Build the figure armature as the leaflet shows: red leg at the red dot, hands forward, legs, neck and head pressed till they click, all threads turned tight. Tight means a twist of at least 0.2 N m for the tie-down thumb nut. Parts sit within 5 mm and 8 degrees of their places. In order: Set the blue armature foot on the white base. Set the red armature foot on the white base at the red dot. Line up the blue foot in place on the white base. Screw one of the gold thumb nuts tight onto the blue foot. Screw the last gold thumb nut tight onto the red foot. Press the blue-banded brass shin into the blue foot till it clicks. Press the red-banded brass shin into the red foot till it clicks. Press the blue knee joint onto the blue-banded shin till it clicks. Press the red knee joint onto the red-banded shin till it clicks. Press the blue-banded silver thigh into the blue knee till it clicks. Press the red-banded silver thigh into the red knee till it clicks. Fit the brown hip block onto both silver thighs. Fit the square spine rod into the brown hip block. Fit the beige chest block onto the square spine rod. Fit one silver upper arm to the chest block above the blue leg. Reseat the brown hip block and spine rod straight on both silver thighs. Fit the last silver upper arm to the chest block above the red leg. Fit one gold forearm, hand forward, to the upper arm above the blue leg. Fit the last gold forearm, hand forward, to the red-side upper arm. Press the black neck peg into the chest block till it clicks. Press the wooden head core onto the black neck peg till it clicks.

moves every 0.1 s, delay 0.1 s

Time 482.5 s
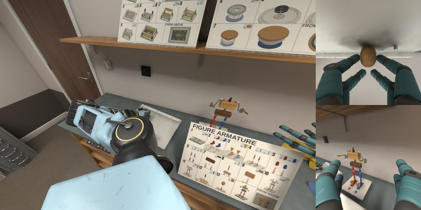C538 R627584312490508599599501510112t519434631i519566631m481566631r481434631e581582201 L476653412553550569421500561032t518524631i519475631m481488631r481512631e428572322 E572538

Lm500502500
Lt500491498i500515496m500511495r500488495
Lt500482494i500528489m500523487r500475487
Lt500479491i500532485m500526483r500471483
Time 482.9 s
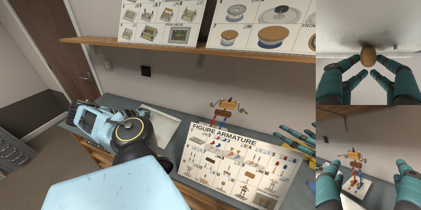C538 R627584312490508599599501510112t519434631i519566631m481566631r481434631e581582201 L476653412553550569421500561029t518522631i519477631m481494629r481508629e428572322 E572538

Lt500479491i500532485
Lt500479491i500533484m500524484r500475484
Li500534483
Lt500479491m500525483r500474483
Li500535482
Lt500478491i500536481m500526482r500473482
hold
Lm500527481r500472481
L499498499
L499491499
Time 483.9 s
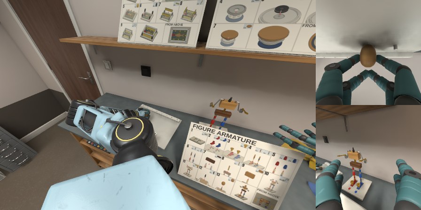C539 R627584312490508599599501510112t519434631i519566631m481566631r481434631e581582201 L476653412553550569421500561026t518521630i519478631m481496628r481505628e428572322 E572538

L500481499
L502469498e494479495
L506458497500501500500e493475494
L513450495
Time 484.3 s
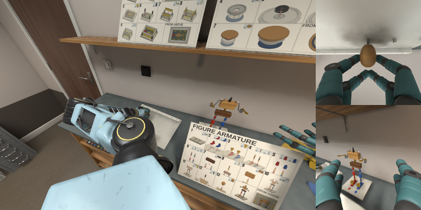C539 R627584312490508599599501510112t519434631i519566631m481566631r481434631e581582201 L477648412553550569421500561026t518521630i519478631m481496628r481505628e427569321 E572538

L521445493
L530441490
L537439488501501499500
L540438487501502499500
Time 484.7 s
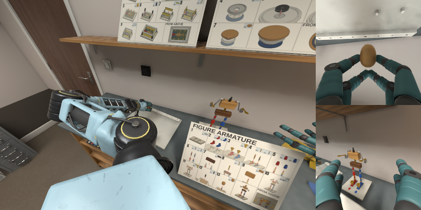C539 R627583312490508599599501510112t519434631i519566631m481566631r481434631e581581201 L483630410553551568421500561026t518521630i519478631m481496628r481505628e424559317 E572538

L542437486e498486493
L542437486501502499500e500486497
L543438486e501487500
L544440484502502499500e503492504
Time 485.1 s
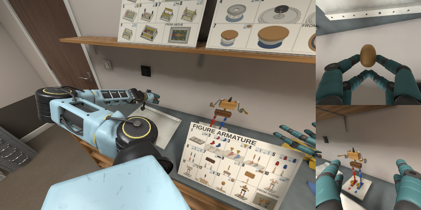C538 R627584312490508599599501510112t519434631i519566631m481566631r481434631e581582201 L497609406554550568422500562026t518521630i519478631m481496628r481505628e422554313 E572538

L547443482e506494510
L551447479
L554452477501502499500i500537480
L557458474502502499500
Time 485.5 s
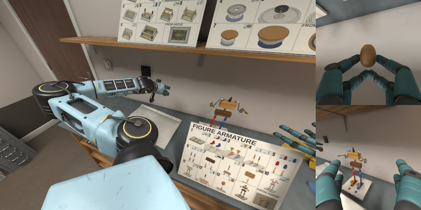C538 R627583312490508599599501510112t519434631i519566631m481566631r481434631e581582201 L513589401555549567423499564026t518521630i519478631m481496628r481505628e424551316 E572538

L560464472502502499500
L562470469502502499500
L564476467502502499500
L565481465502503499500
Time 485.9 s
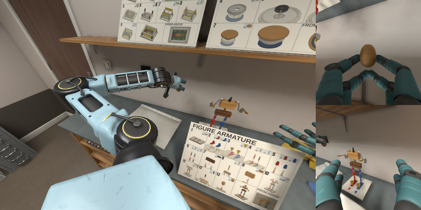C538 R627583312490508599599501510112t519434631i519566631m481566631r481434631e581582201 L534577392556548567424499565026t518521630i519478631m481496628r481505628e431553327 E572538

L566485464
L566487463502503499500
L565488464
L564489466502502499500
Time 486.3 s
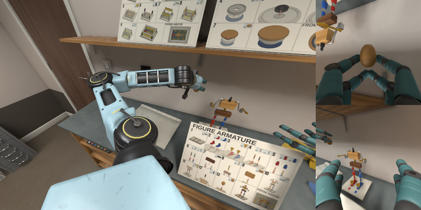C539 R627583312490508599599501510112t519434631i519566631m481566631r481434631e581582201 L556571380558547566426498567026t518521630i519478631m481496628r481505628e448555343 E572538

L562491468502502499500
L559494475
L554498482
L548501489501501499500
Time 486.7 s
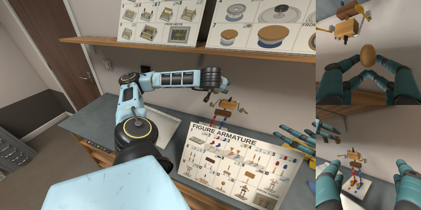C539 R627583312490508599599501510112t519434631i519566631m481566631r481434631e580582201 L578568370560546566427497568026t518521630i519478631m481496628r481505628e473559353 E572538

L541504494
L534505498
L526505499501501500500e526503498
L516503499
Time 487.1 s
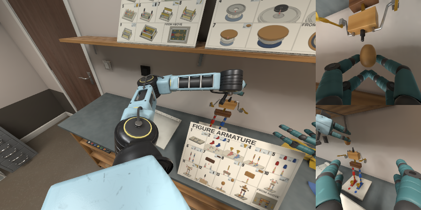C539 R626583312490508599599501510112t519434631i519566631m481566631r481434631e580582200 L593569368560545566427497569026t518521630i519478631m481496628r481505628e489563354 E572538

hold
hold
hold
hold
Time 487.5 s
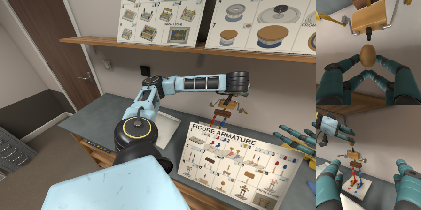C538 R626583312490508599599501510112t519434631i519566631m481566631r481434631e580582200 L598570368561545565428497569026t518521630i519478631m481496628r481505628e493563354 E572538

L499499499
L499500500500500499500
L499502501
L499503502500500498500
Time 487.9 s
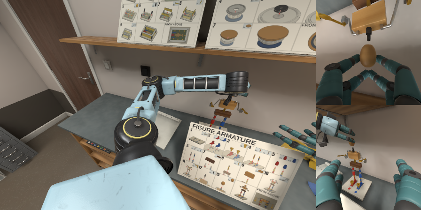C538 R626583312490508599599501510112t519434631i519566631m481566631r481434631e580582201 L598570369561545565428497569026t518521630i519478631m481496628r481505628e493563354 E572538

L499504501
L499505500
L499505499
L499505499
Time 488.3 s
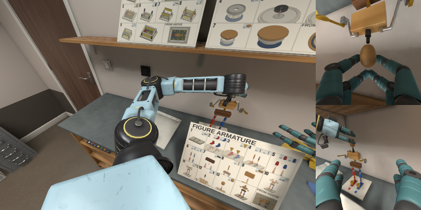C539 R626583312490508599599501510112t519434631i519566631m481566631r481434631e580582200 L598572369562544565428498569026t518521630i519478631m481496628r481505628e492564354 E572538

L499505498
L499505498
L499505498
L499504499
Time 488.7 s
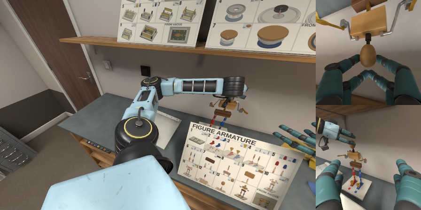C539 R626583312490508599599501510112t519434631i519566631m481566631r481434631e580582201 L598574370562544565428498569026t518521630i519478631m481496628r481505628e491564354 E572538

L499504499
L499503499
L499502499
hold
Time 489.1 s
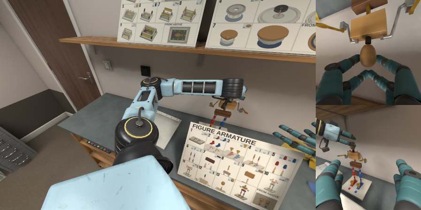C539 R626583312490508599599501510112t519434631i519566631m481566631r481434631e580582201 L598576370562544565428498569026t518521630i519478631m481496628r481505628e491565354 E572538

hold
hold
L499500498
L499502498
L500505498
